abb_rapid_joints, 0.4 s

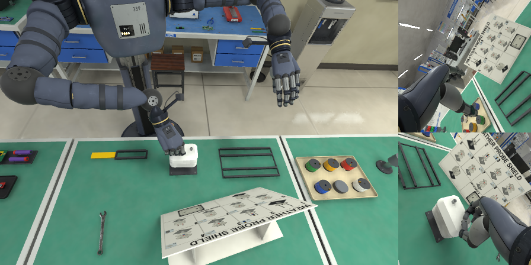R joints 81 23 -103 100 41 -63 80, 552 -9 136, 0 0 -100, 97 23 0, 0, tips 17 35 106, 19 55 108, 6 45 63, -10 42 56, -22 42 51. L joints 108 74 -106 105 77 -34 0, 610 347 346, 42 10 -90, -77 56 -30, 92, tips 15 6 124, 21 -101 125, 4 -100 126, -12 -101 122, -27 -97 106. Torso joints 769. Camera 900 -137 763, -50 32 -80, 45 89 8
T_ROB_R: MoveAbsJ [81.0,23.1,-103.4,99.5,40.9,-63.5,79.8], vmax, fine, tool0;
T_ROB_R: g_MoveTo 0.4;
T_ROB_R: Set_thumb [16.7,34.9,106.1];
T_ROB_R: Set_index [19.5,55.3,108.0];
T_ROB_R: Set_middle [6.4,45.2,62.6];
T_ROB_R: Set_ring [-10.0,41.9,56.0];
T_ROB_R: Set_little [-21.9,41.6,50.7];
T_ROB_L: MoveAbsJ [107.7,74.0,-106.3,104.7,76.6,-34.1,0.3], vmax, fine, tool0;
T_ROB_L: g_MoveTo 91.8;
T_ROB_L: Set_thumb [14.6,6.4,124.3];
T_ROB_L: Set_index [21.0,-100.7,125.1];
T_ROB_L: Set_middle [4.0,-100.0,125.6];
T_ROB_L: Set_ring [-12.5,-100.9,121.6];
T_ROB_L: Set_little [-27.0,-96.8,106.1];
Set_torso [769.0];

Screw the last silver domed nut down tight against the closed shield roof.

T_ROB_R: MoveAbsJ [79.8,21.2,-102.1,99.2,39.6,-70.3,86.9], vmax, fine, tool0;
T_ROB_R: g_MoveTo 0.2;
T_ROB_R: Set_thumb [19.2,49.5,97.6];
T_ROB_R: Set_index [21.7,40.2,97.5];
T_ROB_R: Set_middle [6.4,44.9,63.0];
T_ROB_R: Set_ring [-10.5,41.4,56.8];
T_ROB_R: Set_little [-21.3,41.1,51.0];
T_ROB_L: MoveAbsJ [107.7,74.0,-106.3,104.8,76.5,-34.2,0.4], vmax, fine, tool0;
T_ROB_L: g_MoveTo 91.2;
T_ROB_L: Set_thumb [14.6,6.3,124.3];
T_ROB_L: Set_middle [4.0,-100.2,125.5];
T_ROB_L: Set_ring [-12.4,-100.4,121.4];
T_ROB_L: Set_little [-27.6,-99.8,104.9];
